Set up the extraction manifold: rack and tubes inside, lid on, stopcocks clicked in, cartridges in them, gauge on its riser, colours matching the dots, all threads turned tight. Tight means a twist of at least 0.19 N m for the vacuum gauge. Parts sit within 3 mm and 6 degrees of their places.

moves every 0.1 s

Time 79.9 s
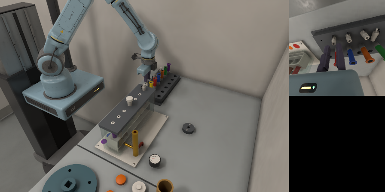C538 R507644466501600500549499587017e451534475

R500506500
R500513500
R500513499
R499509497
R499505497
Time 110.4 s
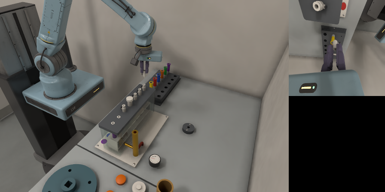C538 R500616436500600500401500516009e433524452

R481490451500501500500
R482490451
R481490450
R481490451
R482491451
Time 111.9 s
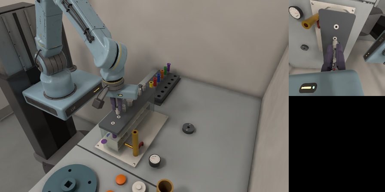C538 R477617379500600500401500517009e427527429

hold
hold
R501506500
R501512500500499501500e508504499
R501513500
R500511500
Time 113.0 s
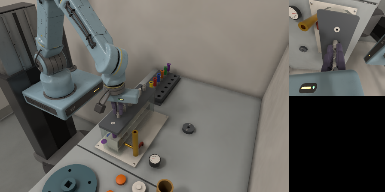C538 R477622379500600499401500516009e429528429

R500498500
R500496500
hold
hold
hold
hold
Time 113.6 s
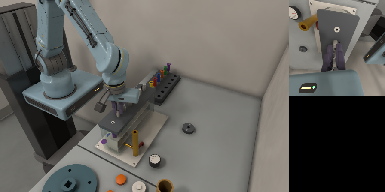C538 R477621379499600499401499516009e429528429

R500501500
R500502500500500500510
R500501500500500500508
R499500500
hold
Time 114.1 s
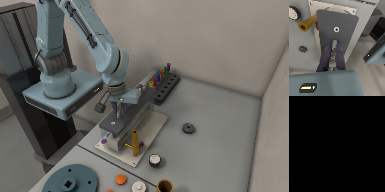C538 R477622378499600499401499516018e429528429

R500499500
R499494500
R498486501
R500473506501494500500
R505465514501488500500
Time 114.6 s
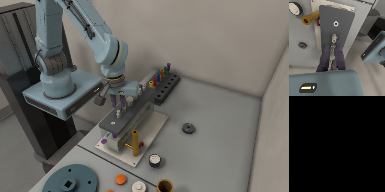C538 R477613380499600500400499510018e427526431

R510475529500485500500
R515492543500484500500
R518505549500485500500
R518512549500487500497
R518515549500488500497
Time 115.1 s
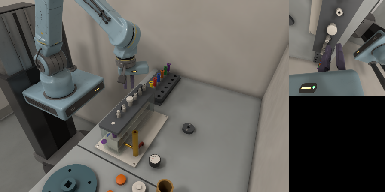C538 R486612404499600499402499482015e424523440

R518515549500487500500
R517515549500487500500
R517515549501488500500
R518515549501487500500
R518514548500487499500
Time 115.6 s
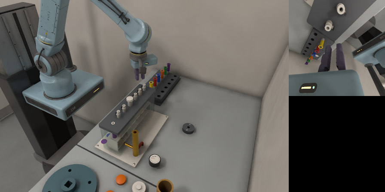C538 R497620431499600500409499458015e430524446

R517515549500488499500
R517515549500488500500e519506515
R518515548500487500500
R518514550500487500500
R517514549501487500500
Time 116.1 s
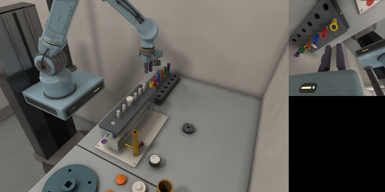C538 R507628458500600499422499438015e441528454

R518515548501487500500
R518515549500488499500
R517516549500488499500
R515519545500487500500
R514524538500487500497
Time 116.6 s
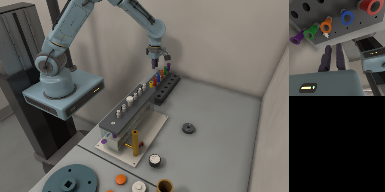C538 R516638484500600499439499420015e454536462

R509526525501489500500
R504525512501492499500
R502515503500496499500
hold
hold
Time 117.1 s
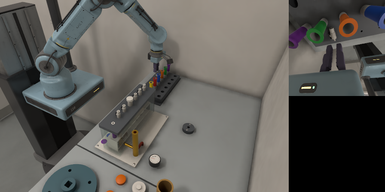C538 R518647489500600499448500415012e462542465

hold
hold
R500509500
R500517501
R500518501500499500500
R501513502
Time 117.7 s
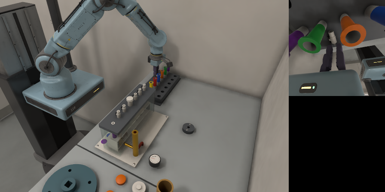C538 R518652489501600499448500415012e464545466

R501507502
R501503502
Re500500504
hold
hold
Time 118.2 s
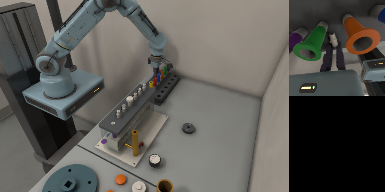C538 R519654490501600499448500414012e465546467

R500499500500500500489
hold
R500500500
hold
hold
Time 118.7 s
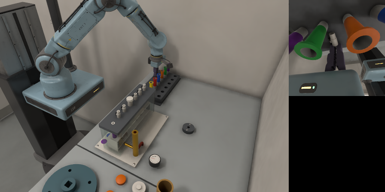C538 R519654490501600499448500414003e465546467

hold
hold
hold
R500495500500508500500
R500490500500517500500
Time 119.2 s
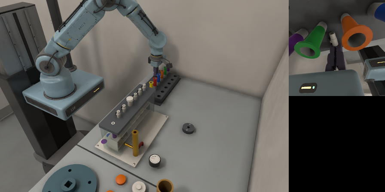C538 R519652490501600500441500419003e465545467

R500488500500523500500
R500489499500526500500
R500489499500528500500
R500489499500528500500
R501490498500528500500
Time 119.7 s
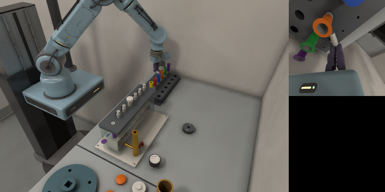C538 R519646489501600500409500458003e461542471

R500491498500528500500
R500493498500528500500
R500493497500528500500
R500493497500528500500e494497510
R500494496500529500500e494497511
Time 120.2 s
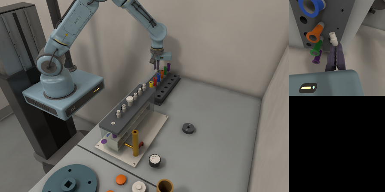C538 R519642488501600500400501506003e457539475

R500495496500529500500
R500496496500528500500
R499497496500528501500
R500498495500528501500
R500498494500528500500
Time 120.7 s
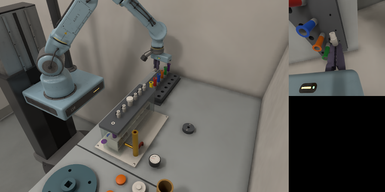C538 R519640485500600500422500562003e455538479

R500499494500528500500
R500500493500529500500
R500501493499529500500
R499502493499528500500
R500505494500528500500
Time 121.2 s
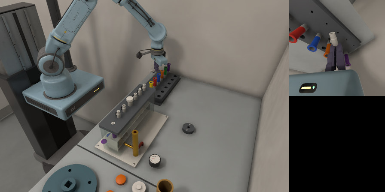C538 R518641482500600500466500594003e455538482

R500509493500528500500
R500513494500526500500e505508510
R500517495500519500500e508510509
R500520497500512500500e509510506
R500513498500506500500
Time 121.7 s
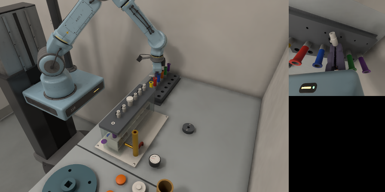C538 R518649479500600500502500600003e458543487

hold
hold
R500500500
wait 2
R500496497500509500500
R500492495500519499500
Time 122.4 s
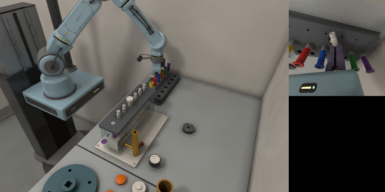C538 R518648478501600500512500599003e458543487

R500494495500525499500
R500499496500526499500
R500505497500523499500
R500507498500518500500
R500505499500510500500
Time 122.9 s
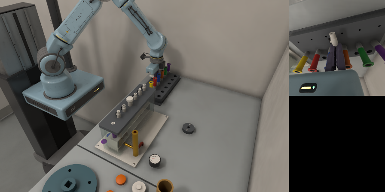C538 R518649476502600499551500586003e458544491

hold
hold
hold
hold
R500506500501500500500
R500511500
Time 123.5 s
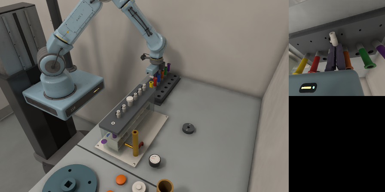C538 R518651476502600500552499586003e458544491

R500511500
R500508500
hold
R500501500
hold
hold
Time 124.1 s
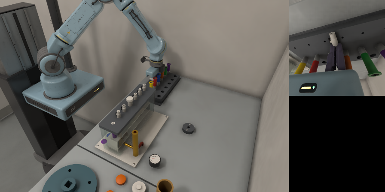C538 R518654476502600500552499586003e460546491

R500500500500500500510
R500500500500500500504
hold
hold
hold
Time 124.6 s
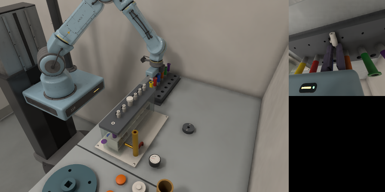C538 R518654476502600500552499586010e460546491

hold
R501498501
R501493502
R501484502498500497504
R500476501495501492500
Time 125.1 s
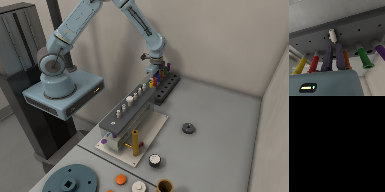C538 R519649477506600498552499585013e458544491

R495477504492500487503
R488485508489500482500
R483493512488501480503
R480498514488501481500
R479502514489500483500
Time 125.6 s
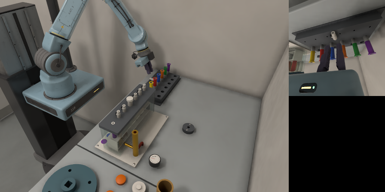C538 R511643483537590478552499585016e439537506

R482504513489500483500
R486506510489500483500
R496508504490500484500
R504509498492500486503
R504506497495500492500
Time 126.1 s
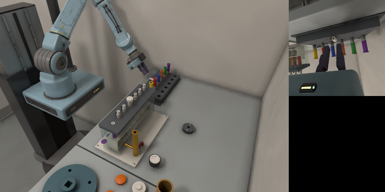C538 R508647485560571464552500585020e429548529

R501502499
hold
hold
hold
R506508496500502500500
R512515493
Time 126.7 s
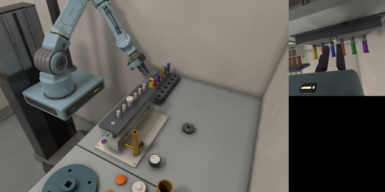C538 R508647485561570463552500585019e431551531

R512515492500502500500
R507510493
R503505496
R500501498
R499499499e499501502
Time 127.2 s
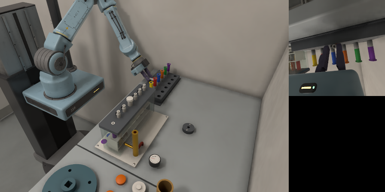C538 R512653481560570461555500584019e437554530

hold
hold
R500500500500500500481
hold
hold
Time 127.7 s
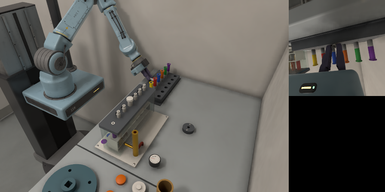C538 R512653481560570462554500584010e437555531

hold
hold
hold
hold
hold
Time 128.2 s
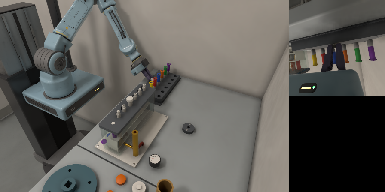C538 R512653481560570462554500584009e437555531

R499486499505501500500
R499470498510503501500
R497460492514505502500
R495458486517506503500
R492461476518507504500
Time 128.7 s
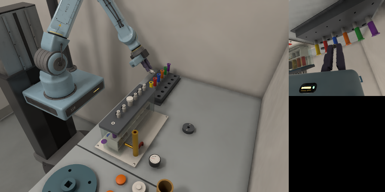C538 R510635477555580475561482577009e431536511

R490467469518507505500
R490475465516507505500
R489482462514506505500
R488486461513506506500e491487454
R486488457513507507500e492492465
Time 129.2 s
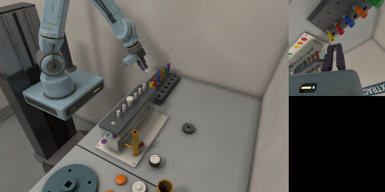C538 R503623456544589493573469561009e425521477

R486489456513507507500e495495469
R487489453514507507500e498497472
R486488453514507507500
R486488453514507507500
R486488453514507507500
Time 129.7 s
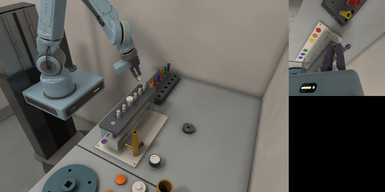C538 R495617431533594512584465541009e424520462

R486489453514507508500
R486488453514507508500
R486488453514507507500
R486488453514507507500
R486487453514508507500
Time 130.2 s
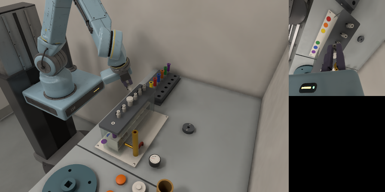C538 R487610404523591533593469520009e433524449

R486487454515508507500
R486487454515507507500
R487489454515507507500
R486493454515508508500e514527454
R487503458516508510500
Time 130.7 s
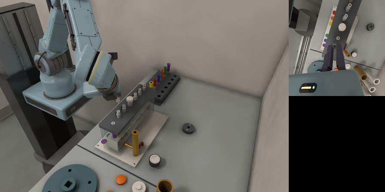C538 R478604379517582555598480499009e441535426

R490518467516508512500
R493528477515507513500
R496530489511505511500
R498524497507503507500
R500512501
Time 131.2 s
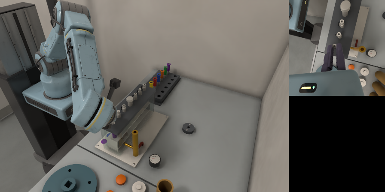C538 R475617371509571570599500487009e446551407

hold
hold
hold
hold
R500505500
R499510499500500501500
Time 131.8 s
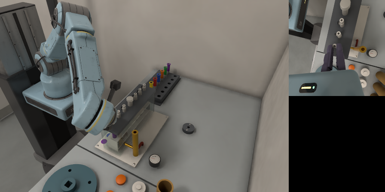C538 R475618371509571570599500487009e447552407

R500508499
hold
hold
hold
R500503501
R500507502
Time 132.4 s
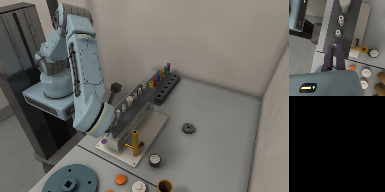C538 R475620370509571570599501487009e448553406

R500509502
R500511503
hold
R500509502
R500504501
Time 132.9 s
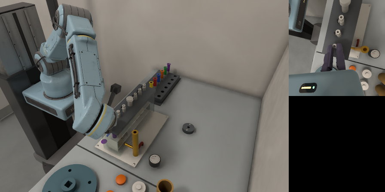C538 R475621371509570570599500487009e448553406

R500498499
R500497499
hold
hold
hold
hold
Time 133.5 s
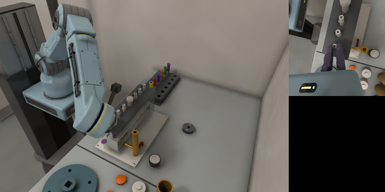C538 R475620371509571570599501487009e447553406

R500501499
R500502499500500500510
R500501500500500500508
hold
R500500500
R500500499
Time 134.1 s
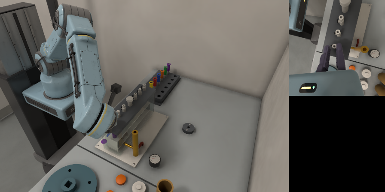C538 R475621370509571570599501487017e447553406

R501496495
R501490491500499499500
R501480487498495496500
R501472487496490492500
R503472496494485488500
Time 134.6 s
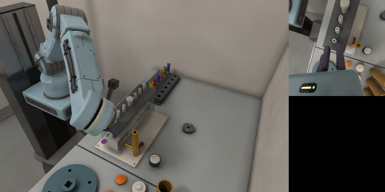C538 R476612365508572568600494495017e443552403

R506478509493481485500
R512487525492478484500
R516497537492478485500e504477533
R519503544493477486500e506478537
R519506546493477487500
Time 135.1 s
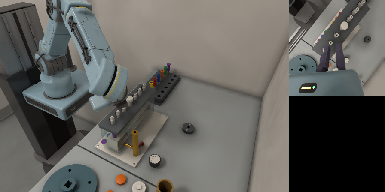C538 R482607377504580561590471532017e442541416

R519506546493478487500
R519506547492478487500
R519506548492478487500
R520506548493478487500
R520506547493478487500
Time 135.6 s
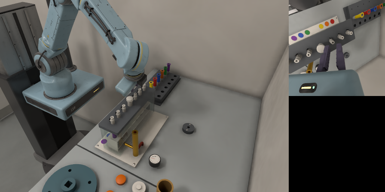C538 R494610406501588548554459573017e441532434

R520506547493478487500
R520506547493478486500
R520506547493477487500
R519506547493476490500
R519506548493475493503
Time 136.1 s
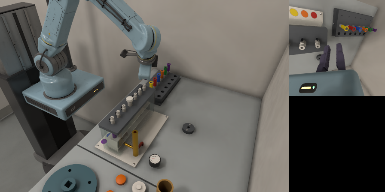C538 R505614432503593537507463593017e440528446

R519506547494475494500
R519506547494474495504
R519506546494474495500
R519506547494475495500e514507522
R520506547494475494500
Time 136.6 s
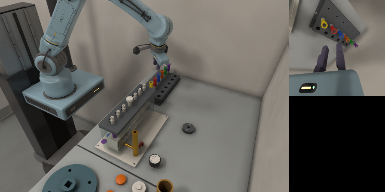C538 R515617455497596526463475589022e446531456

R520506548494474494503
R520507547494474495500
R520507547493474495500
R519507545494474494500
R518510542494475495500
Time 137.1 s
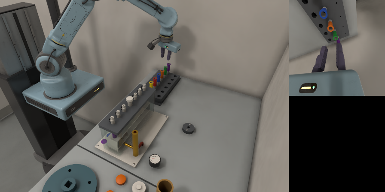C538 R528621484498599511419492558025e455537467

R515518535494474496500
R511526527494474497503
R506528514495479498500
R503525506496484499500
R501515501498492499500
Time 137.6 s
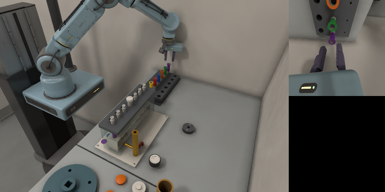C538 R533634496500600500402500519028e464545475

hold
R499500500500500500500
hold
R500500500
hold
hold
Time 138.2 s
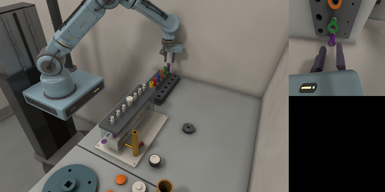C538 R533635496500600500401500517028e464546475

R500508499
R501515499
R502515500
R502511500
R502506500
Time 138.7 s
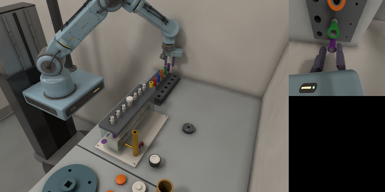C538 R534641496500600500401500517028e467548475

hold
hold
R500500500500500500489
hold
hold
hold
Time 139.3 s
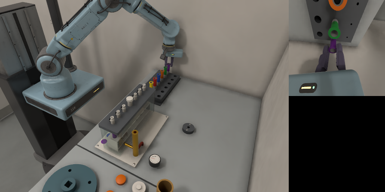C538 R534641496500600500401500517019e467549475

R500500500500500500496
hold
hold
hold
R500485499500502500500
R499469498500504500500
